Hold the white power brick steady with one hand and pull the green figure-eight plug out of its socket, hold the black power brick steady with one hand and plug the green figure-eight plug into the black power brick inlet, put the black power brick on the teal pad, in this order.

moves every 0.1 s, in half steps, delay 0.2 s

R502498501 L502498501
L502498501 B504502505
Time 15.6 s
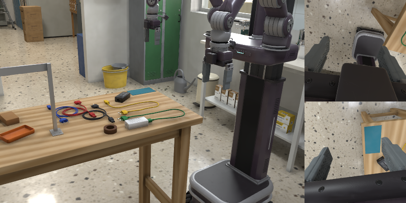C522 R502586698501600500557499418094e549478691 L562591527500600500442500582094e602491567

B513507519
B524515537
B533521551
B539525560
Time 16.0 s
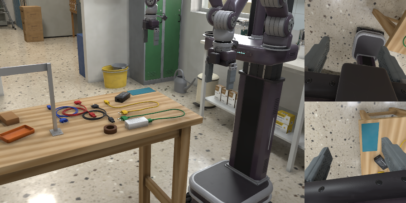C522 R499586691501600499560499420094e547478687 L566590523500600499439501579094e602492564

B541526563
B537524558
B530519547
B520512531
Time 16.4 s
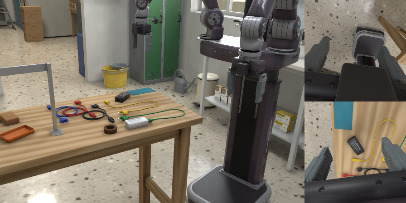C522 R489586652501600500572499430094e537478656 L581591496500600500428500569094e612492543

B509505514
hold
hold
hold
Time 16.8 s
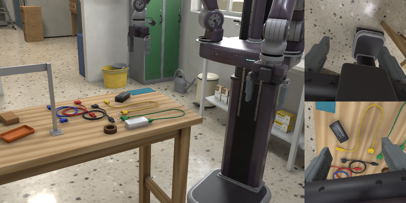C522 R486585628501600500578500438094e533477637 L593591482500600500421500562094e619491533

hold
hold
hold
hold
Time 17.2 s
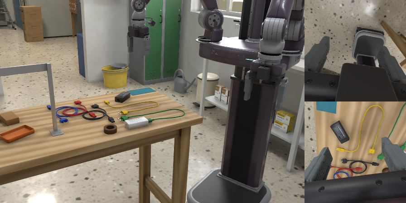C522 R486586629501600500578499438094e533478637 L592591483500600500421500562094e619492532

R501498503 L500498504
R500504494500492500500 L491504512497502501500
R500510483500482500497 L479512522497504503495
R500518468500468500500 L458522541493506506500
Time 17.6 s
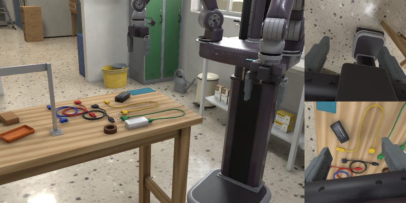C522 R486586629501600500578499438094e533478637 L592591484500600500421500562094e619491532

R499526454500454500496 L440532560493508508496
R499534444499442502500 L427538577490510509500
R498536439499438502497 L419540580489512511496
R499538437500434500500 L418542584489514513500
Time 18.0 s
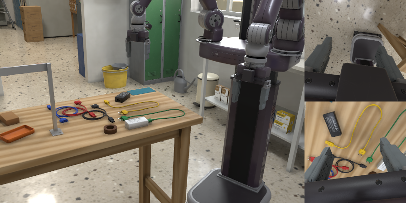C522 R485591621501600501592499462089e530480633 L581597493496600495425501566085e614491536

R500538435498434499497 L418542584489514513496
R499538433497434501500 L415542585490512513500
R498536435497436501500 L416542583490512513496
R499536437499436502500 L418542584490514515500
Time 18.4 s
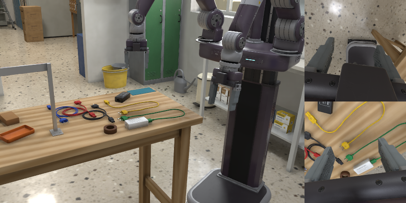C522 R485598609501600501600499503083e525486625 L565605509489599487431501572077e603493545

R500538435499434502495 L417544586490514515496
R498536435497434501500 L415542585492512516500
R498536435497434501497 L414542587492512516496
R500538435499436502500 L414542587492514516500
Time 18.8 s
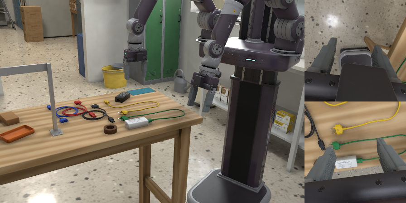C522 R484608594501600501584499555078e521494615 L544616528477595481438501579069e592501555

R500536435499436502500 L418542584492514514496
R498536435497434501500 L418542584492514514500
R499538433498434499495 L416540583492514516496
R499538433499434502500 L419538580493512517500
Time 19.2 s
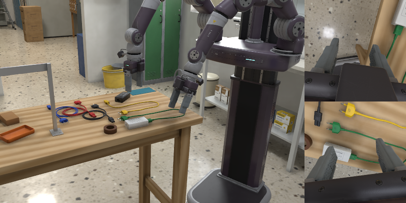C522 R483615582500600501554499584075e519503606 L528624544468592478445501583061e587515568

R498536435499434502497 L429534571494510515500
R500536435497436501500 L449524553496508511500
R499536437497436501500 L470514533497506507500
R500534440497438501500 L485504516
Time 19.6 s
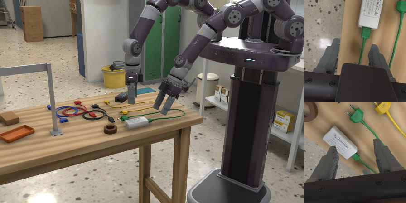C522 R482625566500600501502499600067e518514597 L509634562457587476452500588057e583532579

R500530446499448502497
R501520460499462502500
R501512477497476501500
R500504489497488501500
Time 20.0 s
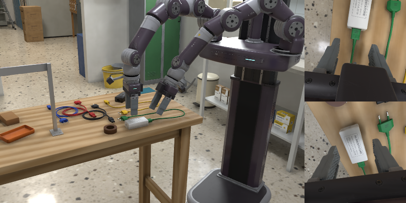C522 R482632554500600501461499592064e518526590 L506635565454586476454500589057e582536582

hold
L502498501
hold
hold
hold
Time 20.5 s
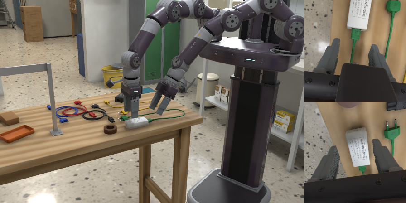C522 R481633552500600500454500589064e519529589 L506635565454586476454500589057e582537582

R504496501 L504496500
R504494500 L506496500
R504496500
hold
hold
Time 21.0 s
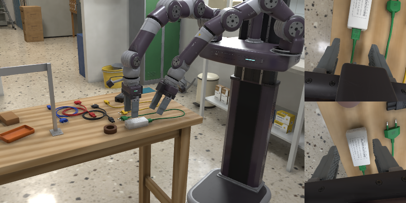C522 R481633551500600500454500589064e519529589 L506635565454585476454500589057e582536582

R503506503 L499506497499500502493
R505518504 L493514495499500502479
R508536507 L486526492
R509550510503500499500 L480536490500500500495
R507552509 L480536490
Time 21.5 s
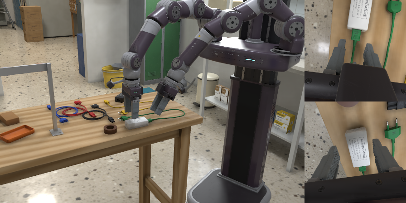C522 R482634552500600500454500589064e519530588 L506636564453585476454500589037e582538581

R503544503 L484530492
R504528501 L491518494
R504514501 L497510497
hold
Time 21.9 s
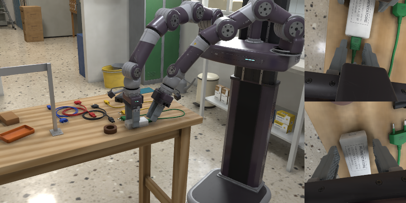C522 R482646553501600501454499589064e518539588 L501644562454585476454500589031e578546580

R504500501
hold
R502498501500500500460 L502498501499500502469
R502498501500500500460
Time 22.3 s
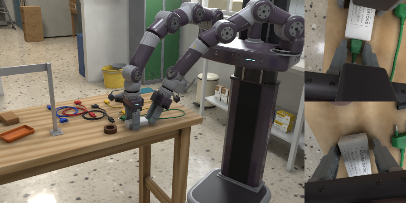C522 R483648553500600501454500589064e518541588 L500646561454585476454500589031e577548580

R502498501499500502460
R504498501499500502490
R502498501500500500490
R502498501500500500490
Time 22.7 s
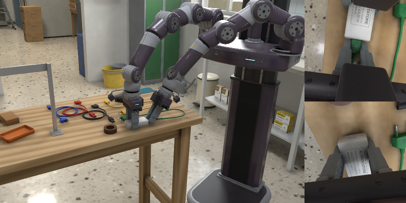C522 R483648553500600501454500589044e518541588 L500646561453585476454500589019e578549580

hold
hold
hold
L506496502
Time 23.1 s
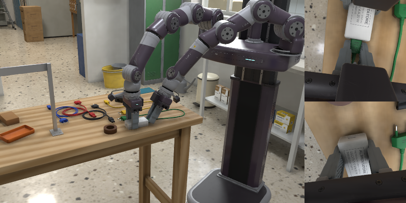C522 R483648553500600501454500589044e518541588 L500646561453585476454500589019e578549580

L509496504
L513498505
L519498507
R499498497 L523498511
L527498513
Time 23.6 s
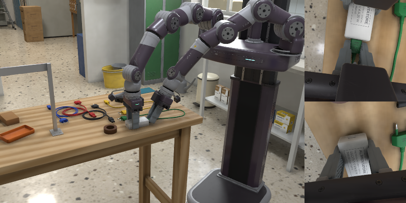C522 R483648554501600501454500589044e518541588 L501646562453585476454500589019e578549580

L529498514
L522496511
L513498505
hold
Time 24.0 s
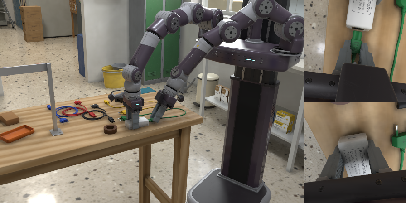C522 R483648554501600501454500589044e518541588 L505646564453585476454500589019e582548581

L504498501
hold
hold
R502498501499500502516
hold
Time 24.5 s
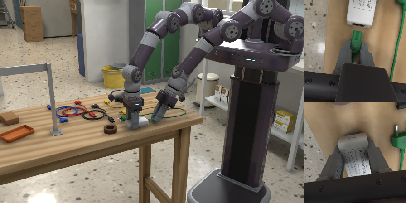C522 R483648553501600501454500589044e518541588 L506645565453585476454500589019e583547582

hold
hold
R502494501
R502482501
R502466501
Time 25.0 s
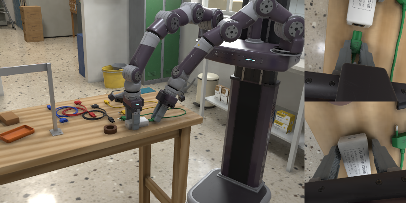C522 R483648553500600501454500589060e518541588 L506646565453585476454500589019e583547582

R503438503500502500500
R503416510500508500500
R497424535500528500500
R493450562501550498500
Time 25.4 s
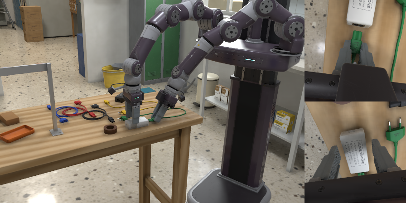C522 R483641554500600500455500589060e518534588 L506646565453585476454500589019e583547582

R489478577501562498500
R487494581501564498500
R487502581500566500500
R489502577500564500500
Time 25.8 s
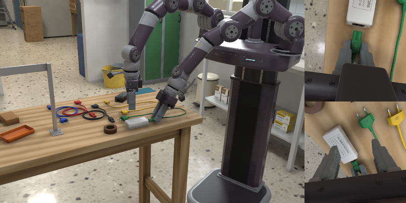C522 R480630567500600500491500600060e517521595 L506645565453585476454500589019e582547582

R490502580500566500500
R489502582500564500500
R488504579501564498500
R488502579501564498503
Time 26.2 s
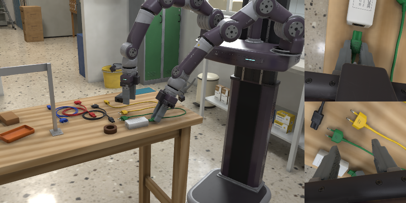C522 R478631582500600499533501594060e513517604 L506645565453585476454500589019e583547582

R488502579502564501500
R489502582502564501500
R487502581500564500500
R489504582500564500500
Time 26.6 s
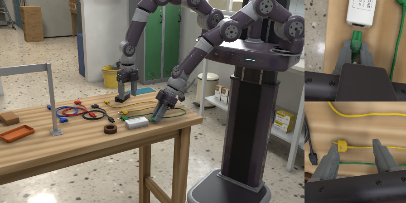C522 R474632601500600499577501564063e509515614 L506646565453585476454500589019e583547582

R488504579502564501500
R488502579502564501500
R488502579502564501500
R488502579500564500500
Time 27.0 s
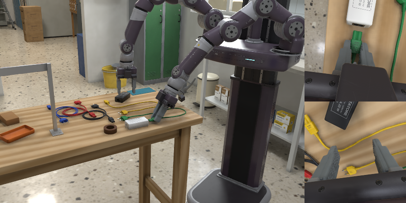C522 R471633618500600499598500521063e505515625 L506645565453585476454500589019e583547582

R489502573500560500500
R490500565502552501500
R494500547502538501500
R497500529502522501500
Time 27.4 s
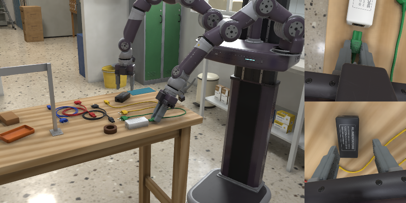C522 R468634634500600499597500475063e503515636 L506645565453585476454500589019e583547582

R499498513500510500500
hold
hold
R504498501
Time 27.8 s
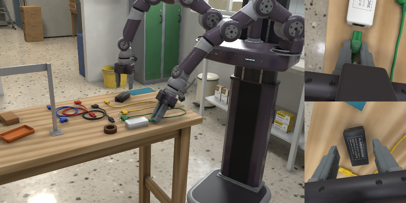C522 R467634639500600499592500461063e503516641 L506645565453585476454500589019e583547582

hold
R501506496502500501500
R499516491
R498532488
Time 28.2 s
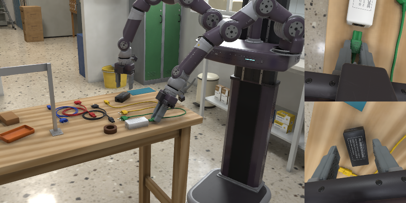C522 R467634640500600499592500461063e503516641 L506645565453585476454500589019e583547582

R497544486502498501496
R498546488
R500538494500500500500
R503524499
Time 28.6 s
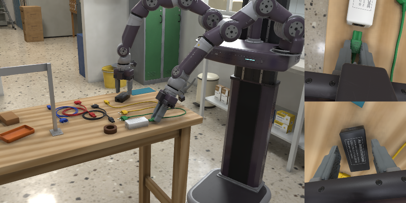C522 R466641637500600500592500462059e501522639 L506645565453585476454500589019e583547582

R502514501
hold
hold
R504498501500500500460
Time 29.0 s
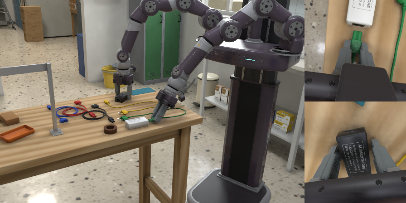C522 R466648636500600501592500462059e499528638 L506645565453585476454500589019e583547582

R504498501500500500460
R502498501500500500460
R502498501500500500490
R503498499499500502490
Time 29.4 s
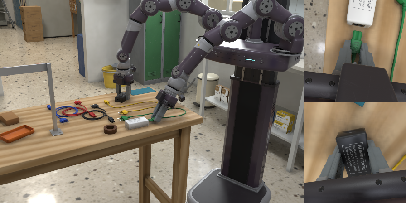C522 R466648637500600500592500462045e499529638 L506645565453585476454500589019e583547582

R503498499501500503490
hold
R502498501500500500500
hold
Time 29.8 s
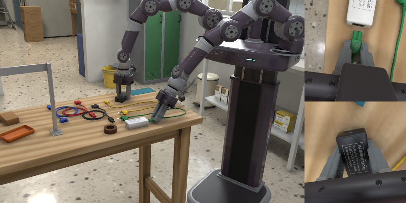C522 R466648636500600501592501462045e499528638 L506645565453585476454500589019e583547582

hold
hold
hold
R503484499 L503486499
R503468499 L503468499
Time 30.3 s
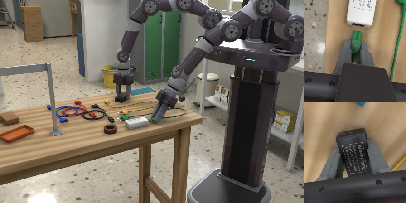C522 R466648637500600501592500462044e499529638 L506645565453585476454500589019e583547582

R506440491500492500500 L504440500
R511424478500482500500 L506420500500506500500
R516442453500464500500 L507416498501526498500
R524474428500446500500 L510426497501546498500
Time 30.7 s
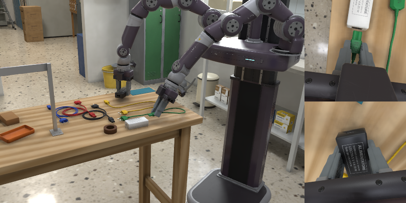C522 R466640635500600501594501466045e501523638 L506637565453585476455500589019e583541582

R526494418500438500500 L510448495500558500500
R524498417500438500500 L512466496500562500500
R526498418498436499500 L515476500501558498500
R526498418498436499500 L516480502503550499500
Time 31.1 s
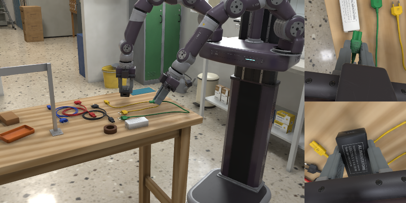C522 R471634621499600501600501504044e504516629 L507623564447585493487501599019e582522576

R528498419500438500500 L514486501502536501500
R528498419500438500500 L513492501500524500500
R529498417498436499500 L508494501500512500500
R526500418498436499500
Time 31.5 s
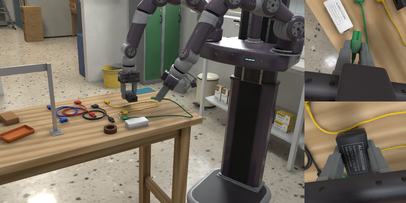C522 R476635603499600501587500549044e508516617 L509620564448585510519500598019e577513568

R526500418498436499500
R525498420498438499500
R525498426499442502500
R522498433499450502500
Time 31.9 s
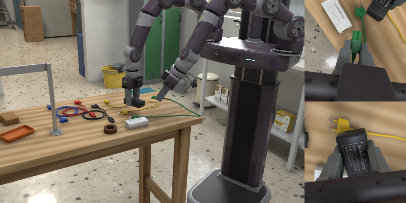C522 R481635586500600501555499583044e512518606 L510620564449585512522500597019e577513567

R516498453498464499500
R511496472498478499500
R505496487498490499500
hold
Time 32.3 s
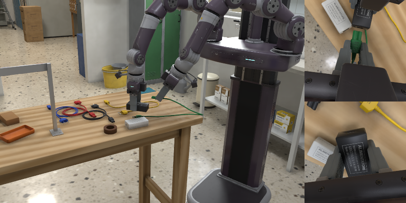C522 R485636573500600500525500597044e516520598 L510619564449585512522500597019e577513567

hold
hold
L504508501
L503520503
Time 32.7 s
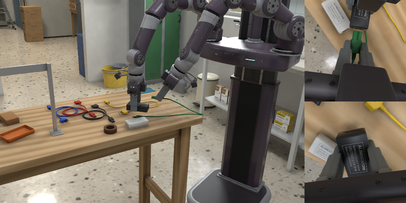C522 R485635572500600500523500597044e517520597 L510620564449585512522500597019e577513567

L502538505
L500552506
L495552507499500502500
L491542507
